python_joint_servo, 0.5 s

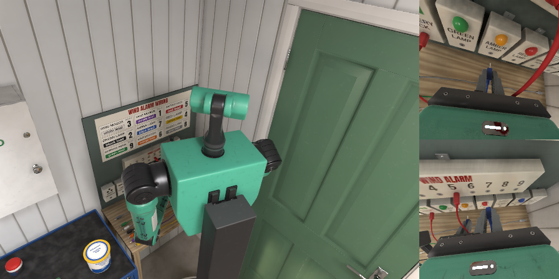R joints 26 10 -45 99 -2 -78 23, 634 -24 272, 67 7 -74, 34 -92 21, 12. L joints 9 -2 -32 85 -27 -60 64, 608 47 128, 69 8 -72, 33 -92 21, 12. Torso joints 931. Base. Camera -586 339 1342, 72 -36 -59, -39 -92 9
right.servo_j([0.450, 0.173, -0.792, 1.735, -0.037, -1.357, 0.404])
right.gripper.move(0.012)
left.servo_j([0.154, -0.029, -0.565, 1.482, -0.473, -1.052, 1.122])
left.gripper.move(0.012)
torso.move(0.931)
base.move(0.000, 0.000, 0.000)

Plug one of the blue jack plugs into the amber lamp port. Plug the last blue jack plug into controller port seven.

right.servo_j([0.469, 0.159, -0.787, 1.670, -0.031, -1.314, 0.398])
right.gripper.move(0.000)
left.servo_j([0.189, -0.037, -0.551, 1.405, -0.465, -1.007, 1.132])
left.gripper.move(0.000)
